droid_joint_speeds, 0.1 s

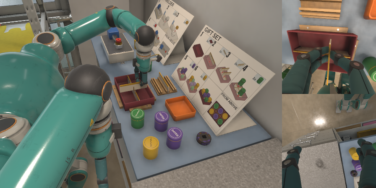R joints 119 108 -56 135 129 -104 -28, 292 -294 1071, 0 0 -100, 0 100 0, 126, tips 0 -75 146, 12 74 147, -12 74 147. L joints 109 64 -67 113 -79 102 -6, 444 169 950, -5 12 -99, 17 -98 -13, 0, tips 0 8 145, 12 -6 146, -12 -6 146. Torso joints 404. Base. Camera 338 -568 1517, 11 75 -65, 99 -14 0

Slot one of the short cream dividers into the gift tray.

[0.01, -0.02, 0.00, 0.00, 0.00, 0.00, 0.02, 0.00, 0.000, 0.000, 0.000, 0.000, 0.000, 0.000, 0.000, 0.000, 0.000, -0.22, 0.14, 0.08, -0.16, 0.10, -0.20, -0.32, 1.00, 0.000, 0.000, 0.000, 0.000, 0.000, 0.000, 0.000, 0.000, 0.000, 0.000, 0.000, 0.000, 0.00]
